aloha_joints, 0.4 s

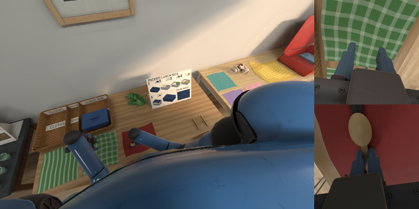R joints -48 -1 91 0 -90 -42, 315 45 791, 1 0 -100, 100 1 1, 9. L joints 21 -7 117 0 -111 -110, 365 325 903, -1 1 -100, -100 -1 1, 39. Torso joints 750. Base. Camera 94 -24 1661, 49 -18 -85, -35 -94 0
[0.362, -0.114, 2.041, -0.008, -1.931, -1.924, 0.42, -0.842, -0.015, 1.586, -0.005, -1.564, -0.740, 0.10, 0.750, 0.000, 0.000, 0.000]

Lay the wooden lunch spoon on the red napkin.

[0.362, -0.114, 2.041, -0.008, -1.931, -1.924, 0.42, -0.842, -0.013, 1.566, -0.005, -1.546, -0.740, 0.06, 0.750, 0.000, 0.000, 0.000]
